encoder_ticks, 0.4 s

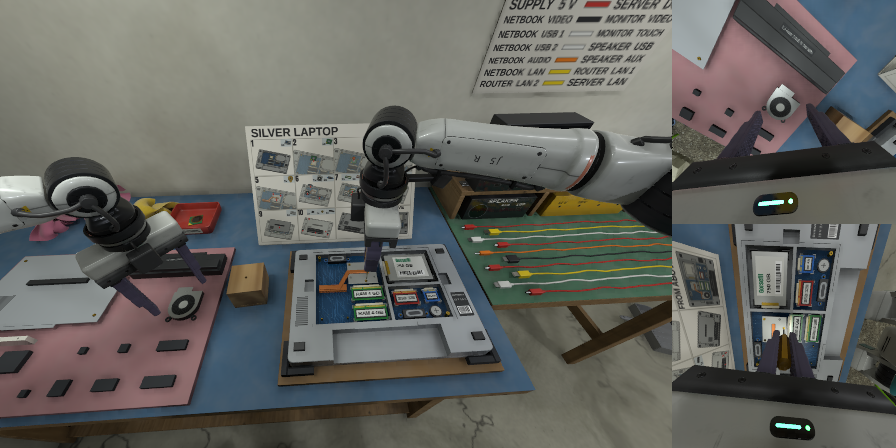R joints 91 24 -91 97 -89 90 -14, 448 -70 934, 0 0 -100, -100 6 0, 17. L joints 95 68 -103 115 -92 81 -85, 404 318 889, 0 0 -100, 75 -67 0, 82. Torso joints 362. Base. Head 0 45. Camera 151 0 1334, 71 0 -71, 0 -100 0
3087,2324,1017,3155,1036,3071,1893,17,3128,2819,875,3352,1001,2972,1082,82,362,0,0,2048,2047,2560

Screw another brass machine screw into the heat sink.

3083,2323,1018,3152,1033,3069,1265,0,3125,2818,873,3351,998,2969,1082,82,364,0,0,2048,2047,2560
